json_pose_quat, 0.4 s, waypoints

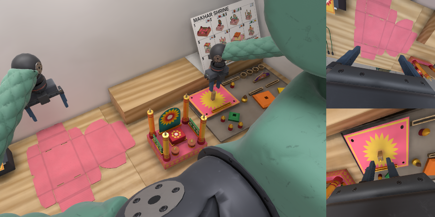R 695 -440 113, 0 0 -100, -9 -100 0, 32. L 809 301 318, 0 0 -100, 0 -100 0, 110. Base. Camera 7 294 1043, 57 -35 -74, -56 -83 -4
{"right": {"position": [0.695, -0.440, 0.113], "rotation": [0.001, -0.999, 0.043, 0.002], "gripper": 0.032}, "left": {"position": [0.809, 0.301, 0.318], "rotation": [0.000, -1.000, 0.000, 0.001], "gripper": 0.110}, "base": [0.000, 0.000, 0.000]}

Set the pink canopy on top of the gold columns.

{"right": {"position": [0.695, -0.440, 0.051], "rotation": [0.000, -0.999, 0.040, -0.001]}}
